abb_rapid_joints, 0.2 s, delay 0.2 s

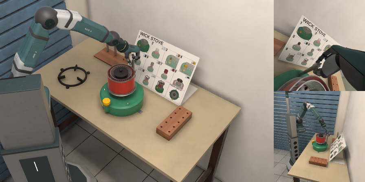R joints 73 25 105 10 0, 251 -562 234, 1 -3 -100, 30 -95 4, 9, tips 12 29 124, 18 62 125, 7 45 66. Torso joints 667. Base. Camera -1178 -327 1427, 70 -13 -70, -18 -98 0
MoveAbsJ [72.7,25.5,105.3,10.2,-0.4], vmax, fine, tool0;
g_MoveTo 9.1;
Set_thumb [12.4,29.4,124.1];
Set_index [18.5,62.3,125.4];
Set_middle [6.9,44.6,66.4];
Set_torso [667.4];
Set_base [0.0,0.0,0.0];

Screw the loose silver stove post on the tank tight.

g_MoveTo 0.0;
Set_thumb [8.4,41.5,123.7];
Set_index [24.4,50.3,124.0];
Set_middle [6.9,44.6,69.0];
